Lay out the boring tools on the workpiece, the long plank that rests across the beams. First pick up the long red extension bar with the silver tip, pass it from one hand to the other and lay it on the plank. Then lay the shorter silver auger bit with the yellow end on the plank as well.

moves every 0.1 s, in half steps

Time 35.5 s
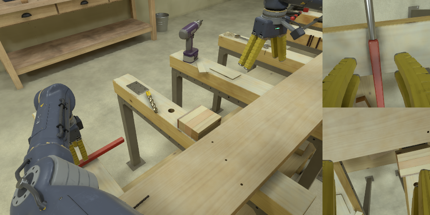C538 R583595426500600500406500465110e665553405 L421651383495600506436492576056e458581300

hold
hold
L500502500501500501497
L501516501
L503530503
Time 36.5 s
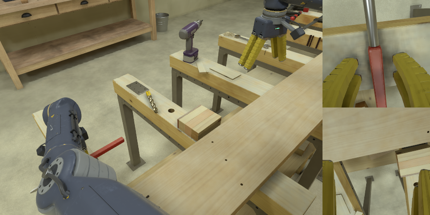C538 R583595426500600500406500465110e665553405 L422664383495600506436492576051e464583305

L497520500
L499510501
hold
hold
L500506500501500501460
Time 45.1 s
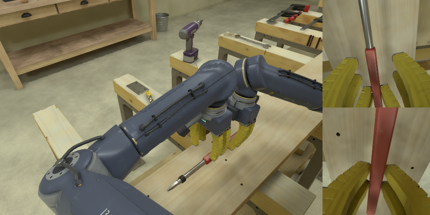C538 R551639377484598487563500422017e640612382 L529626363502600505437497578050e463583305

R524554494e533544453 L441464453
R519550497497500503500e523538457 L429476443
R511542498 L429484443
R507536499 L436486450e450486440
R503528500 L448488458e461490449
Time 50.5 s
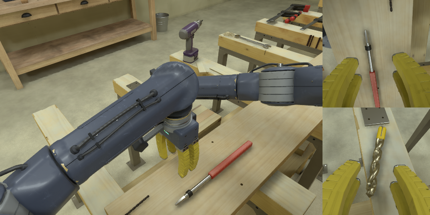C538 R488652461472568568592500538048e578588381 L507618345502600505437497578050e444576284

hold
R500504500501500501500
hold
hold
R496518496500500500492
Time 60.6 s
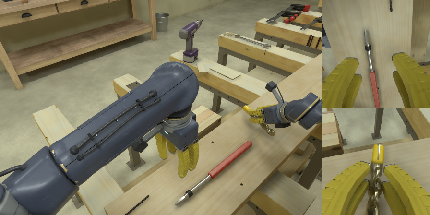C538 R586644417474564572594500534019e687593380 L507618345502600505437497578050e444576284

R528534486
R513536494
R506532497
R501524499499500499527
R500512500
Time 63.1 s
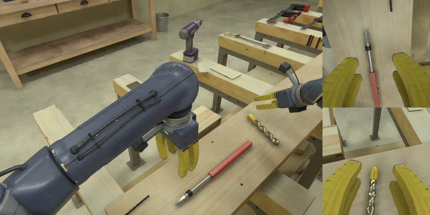C538 R590626415474564572594500534047e691585382 L507618345502600505437497578050e444576284

hold
hold
hold
hold
hold
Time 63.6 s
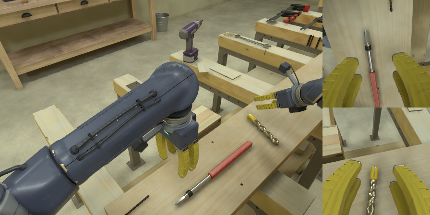C538 R590626415474564572594500534047e691585382 L507618345502600505437497578050e444576284

done
